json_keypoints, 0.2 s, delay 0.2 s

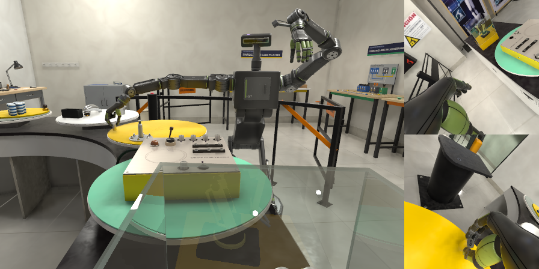R 229 -884 136, -1 0 -100, 36 -93 0, 16, tips 15 32 124, 23 62 125, 6 63 125, -10 40 63, -21 39 57. L 477 94 503, 0 0 -100, -100 0 0, 96, tips 15 12 123, 21 -106 124, 4 -106 125, -13 -107 122, -28 -104 102. Base. Camera 1628 -287 464, -96 -4 -27, -4 100 0
{"right": {"points": [230.8, -883.3, 256.4, 223.0, -867.0, 136.4, 235.9, -900.3, 136.4], "thumb": [15.2, 31.7, 123.9], "index": [23.4, 62.2, 125.1], "middle": [6.5, 62.6, 125.1], "ring": [-9.5, 40.2, 63.0], "little": [-20.9, 38.8, 56.9]}, "left": {"points": [476.8, 94.0, 623.1, 418.6, 94.2, 503.2, 534.6, 94.3, 503.0], "thumb": [15.1, 12.0, 123.1], "index": [21.1, -105.6, 124.2], "middle": [4.0, -106.2, 125.3], "ring": [-12.5, -106.9, 121.5], "little": [-28.1, -104.4, 102.2]}, "base": [0.0, 0.0, 0.000]}

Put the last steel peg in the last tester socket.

{"right": {"points": [259.7, -857.1, 311.2, 254.7, -848.0, 191.3, 262.3, -866.8, 191.2], "thumb": [15.7, 41.9, 121.0], "index": [22.8, 56.8, 123.1], "middle": [6.3, 57.1, 123.1], "ring": [-9.5, 40.2, 58.7], "little": [-20.0, 39.8, 54.3]}, "left": {"points": [476.5, 94.6, 623.2, 418.4, 94.7, 503.2, 534.4, 94.8, 503.1]}, "base": [0.1, 0.1, 0.000]}
